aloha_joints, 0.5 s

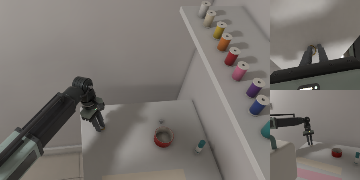R joints -97 175 -20 -90 91, 54 700 26, 34 4 -94, 11 -99 0, 20. Torso joints 527. Camera 475 179 1100, -30 58 -76, 81 57 11
[-1.691, 0.175, -0.350, -1.572, 1.584, 0.18, 0.527]

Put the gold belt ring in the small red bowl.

[-1.691, 0.175, -0.351, -1.571, 1.584, 0.12, 0.523]
